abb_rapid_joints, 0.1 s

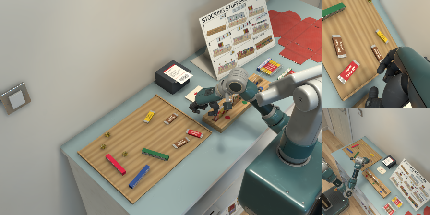R joints 14 33 0 125 46 -95 -6, 467 -208 93, 2 -5 -100, 86 50 -1, 16, tips 17 25 107, 17 69 108, 6 44 74, -10 40 66, -21 39 60. Torso joints 718. Base. Camera -89 588 1149, 48 -49 -73, -72 -69 -2
MoveAbsJ [13.9,33.1,0.4,125.4,45.9,-95.3,-6.3], vmax, fine, tool0;
g_MoveTo 16.2;
Set_thumb [16.9,25.1,106.5];
Set_index [17.0,68.9,107.9];
Set_middle [6.5,43.5,74.2];
Set_ring [-9.7,39.9,66.0];
Set_little [-21.4,38.8,59.7];
Set_torso [717.9];
Set_base [0.0,0.0,0.0];

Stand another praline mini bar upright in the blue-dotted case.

MoveAbsJ [14.0,25.6,-2.6,127.3,35.4,-97.7,11.2], vmax, fine, tool0;
g_MoveTo 16.6;
Set_thumb [16.8,25.1,106.5];
Set_index [16.7,68.9,107.9];
Set_middle [6.2,43.6,73.8];
Set_ring [-9.7,39.8,66.0];
Set_little [-21.2,38.9,59.7];
Set_base [0.1,0.0,0.0];
